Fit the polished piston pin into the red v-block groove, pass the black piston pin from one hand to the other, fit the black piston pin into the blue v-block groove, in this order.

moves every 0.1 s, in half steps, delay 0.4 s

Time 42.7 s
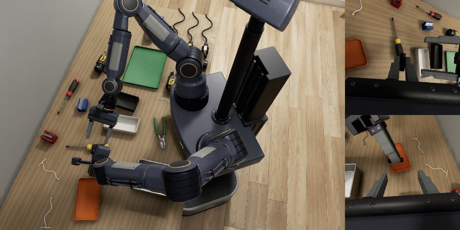C561 R434770374470562427405483525064e468686474 L434774360464575556531453583011e515684307

R451446581 L481512556484524526500
R451446579 L484510550484524524500
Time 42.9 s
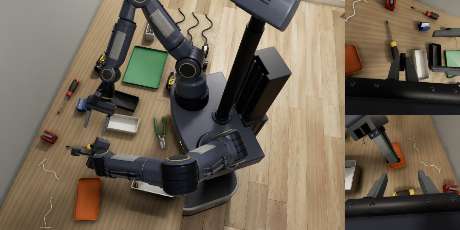C561 R431763383470562427405483525064e477681480 L432773368464575555537458583011e514683310

R449446581 L484510550484522524500
R447448581e514500512 L484510550482522523500
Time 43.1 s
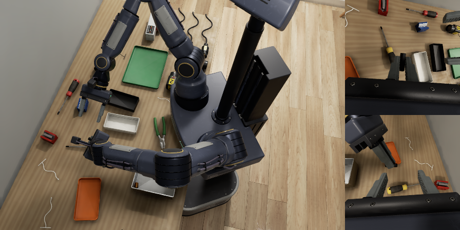C561 R426757392470562427405483525064e484676483 L429774376462575553547466581011e509684315

R449448579 L484510550482522523500
R452450573 L484510550482522523500
